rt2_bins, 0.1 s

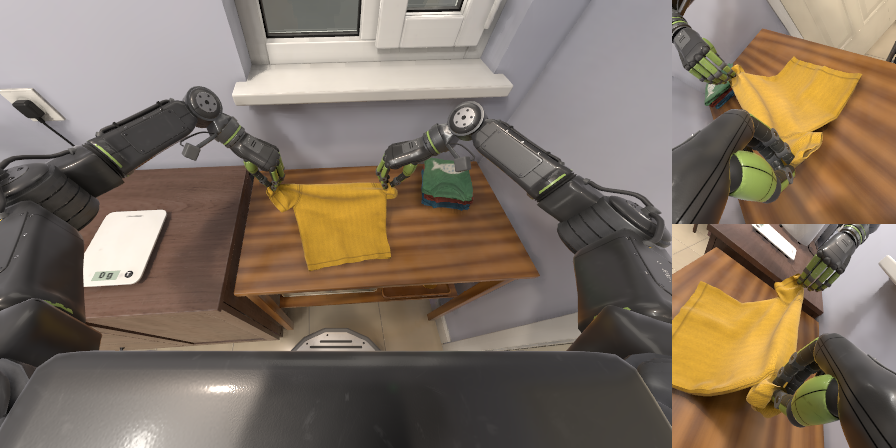R 522 -146 128, 1 11 -99, 6 99 11, 0, tips 16 43 123, 21 57 125, 4 54 124, -12 51 122, -27 53 109. L 517 180 130, 1 0 -100, 21 98 0, 0, tips 15 -44 122, 21 -58 126, 4 -52 124, -12 -51 122, -27 -53 109. Base. Head 0 57. Camera 94 0 597, 54 0 -84, 0 -100 0

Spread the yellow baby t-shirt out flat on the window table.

0 123 129 135 128 128 128 255 128 128 128 128 128 128 128 128 128 128 128 128 128 128 128 122 129 134 128 127 130 255 128 128 128 128 128 128 128 128 128 128 128 128 128 128 128 128 128 128 128 128
